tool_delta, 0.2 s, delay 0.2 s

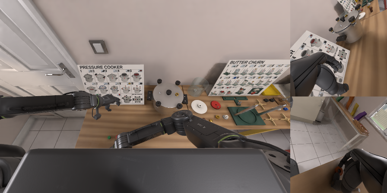R -174 680 0, 0 100 0, -86 0 -51, 7, tips 14 25 90, 15 54 91, 5 37 55, -8 34 50, -18 33 45. L -185 524 253, 0 100 0, -70 0 -72, 41, tips 12 -13 104, 19 -66 106, 6 -66 105, -8 -34 55, -18 -33 50. Base. Head 0 58. Camera 677, 0 85 53, 100 0 0

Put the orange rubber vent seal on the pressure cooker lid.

R500499489500500500493t501504499i501496499m500501498r500501498l500501499 L500500500500500500499t500500500i500500500r500500500l500500500 B500500500
